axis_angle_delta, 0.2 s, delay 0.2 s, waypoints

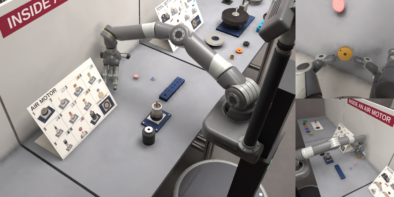R 799 10 32, 0 0 -100, -48 88 0, 50, tips 0 -38 160, 30 124 157, 0 35 161, -30 125 157. Base. Camera -190 1100 1311, 40 -58 -71, -82 -57 1

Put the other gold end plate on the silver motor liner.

position: -0.1 0.0 -2.1; rotation: 0.11 -0.52 -0.85 0.6; gripper: 5.0; thumb: 0.0 0.0 -0.1; index: 0.0 0.0 0.1; middle: 0.0 0.0 0.0; ring: 0.0 -0.1 0.1
base: 0.0 0.0 0.0
